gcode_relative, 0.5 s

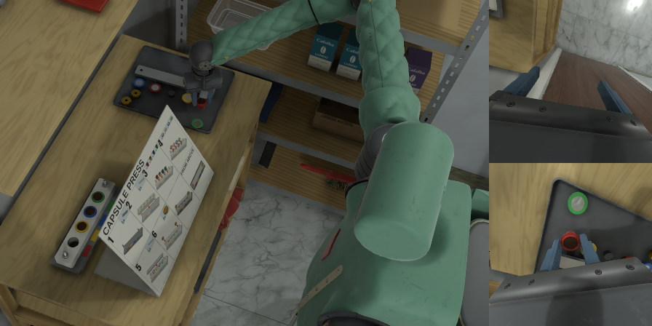R 608 -636 54, -1 0 -100, 85 53 -1, 36. L 887 231 209, 0 0 -100, 0 100 0, 110. Base. Camera 287 568 1635, 7 -54 -84, -96 -27 10

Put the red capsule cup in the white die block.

T1 G91 G1 X74.8 Y45.9 Z18.9 A0.1 B0.0 C0.5 S33.7
T2 G91 G1 X0.8 Y0.3 Z-0.8
M100 (base) -0.2 0.0 0.0
